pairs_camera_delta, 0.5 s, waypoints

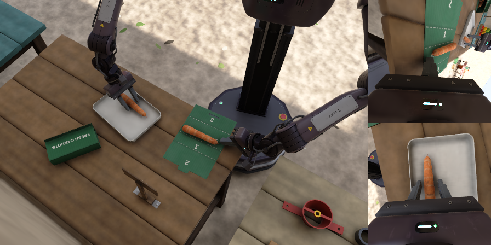R -208 -75 1267, 38 70 60, -68 65 -33, 42. L 148 69 1180, -65 0 76, -58 -65 -50, 0. Base. Camera 1082, -3 -49 -87

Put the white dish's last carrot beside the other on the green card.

R: position x=+2 y=+4 z=+2 rotation rx=+0.0 ry=-0.2 rz=+0.2 grip=-3 | L: position x=+2 y=+0 z=+5 rotation rx=+0.1 ry=+0.4 rz=-0.1 | base forward=+0 left=+0 turn_left=+0.0
